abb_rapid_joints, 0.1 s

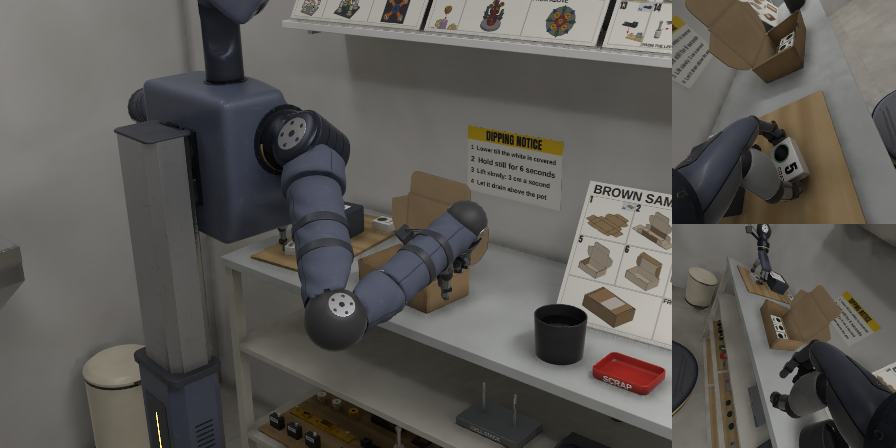R joints -41 42 40 134 89 -73 -49, 291 -320 162, 9 11 -99, 57 81 14, 12, tips 16 28 125, 15 66 125, 7 44 74, -10 40 66, -21 39 60. L joints 54 75 -94 104 103 -25 -50, 412 308 24, 0 0 -100, -52 86 0, 56, tips 15 -10 124, 24 -80 125, 6 -81 125, -10 -40 66, -21 -39 60. Torso joints 841. Base. Camera -806 -1396 878, 58 73 -36, 77 -63 -4
T_ROB_R: MoveAbsJ [-41.4,41.9,39.9,133.9,89.5,-73.4,-48.7], vmax, fine, tool0;
T_ROB_R: g_MoveTo 12.4;
T_ROB_R: Set_thumb [15.6,27.5,124.9];
T_ROB_R: Set_index [15.4,66.2,125.5];
T_ROB_R: Set_middle [6.7,43.6,74.1];
T_ROB_R: Set_ring [-9.9,40.2,66.2];
T_ROB_R: Set_little [-21.4,39.5,59.9];
T_ROB_L: MoveAbsJ [54.3,74.7,-93.7,103.8,102.7,-25.2,-49.8], vmax, fine, tool0;
T_ROB_L: g_MoveTo 55.8;
T_ROB_L: Set_thumb [15.2,-9.6,124.4];
T_ROB_L: Set_index [24.0,-79.9,125.1];
T_ROB_L: Set_middle [6.3,-80.9,125.1];
T_ROB_L: Set_ring [-9.6,-40.4,65.8];
T_ROB_L: Set_little [-21.4,-38.9,59.8];
Set_torso [841.2];
Set_base [0.0,0.0,0.0];

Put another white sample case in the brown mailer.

T_ROB_R: g_MoveTo 12.9;
T_ROB_R: Set_thumb [15.5,27.5,124.9];
T_ROB_R: Set_index [15.3,66.2,125.4];
T_ROB_R: Set_little [-21.2,39.5,60.0];
T_ROB_L: MoveAbsJ [54.3,74.7,-93.8,103.8,102.6,-25.2,-49.7], vmax, fine, tool0;
T_ROB_L: g_MoveTo 54.9;
T_ROB_L: Set_thumb [15.3,-8.5,124.4];
T_ROB_L: Set_index [24.0,-80.9,125.1];
T_ROB_L: Set_middle [6.3,-75.9,125.1];
T_ROB_L: Set_ring [-9.6,-40.4,65.5];
T_ROB_L: Set_little [-21.6,-38.9,59.6];
